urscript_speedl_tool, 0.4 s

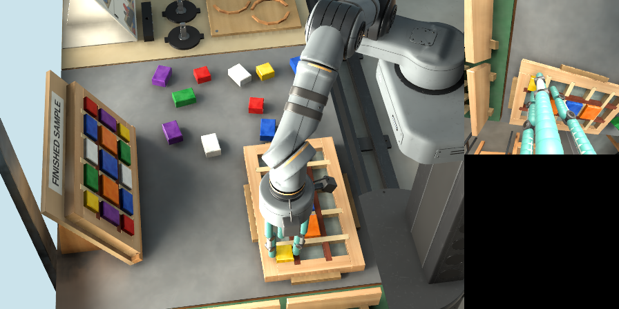R 72 1310 756, 0 100 -1, -91 1 41, 40. Base. Camera 1351, -2 80 60, 100 2 0

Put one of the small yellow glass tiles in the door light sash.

speedl(in_tool([0.001, 0.001, 0.005, 0.00, 0.00, 0.00]), a=5)
rq_move(187)
set_base([0.000, 0.000, 0.000])
